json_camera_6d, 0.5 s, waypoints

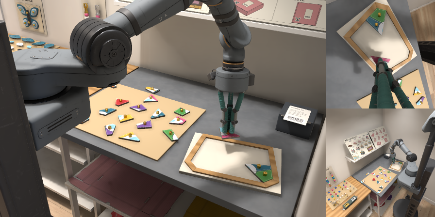R 214 66 1034, 1 94 35, -21 34 -91, 10. Base. Camera 666, 1 -86 -50
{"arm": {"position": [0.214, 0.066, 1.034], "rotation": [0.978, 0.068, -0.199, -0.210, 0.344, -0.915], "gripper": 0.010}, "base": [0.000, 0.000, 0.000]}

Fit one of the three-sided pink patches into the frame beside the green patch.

{"arm": {"position": [0.252, 0.135, 0.935], "rotation": [0.655, 0.171, -0.736, -0.755, 0.166, -0.634], "gripper": 0.000}, "base": [0.000, 0.000, 0.000]}
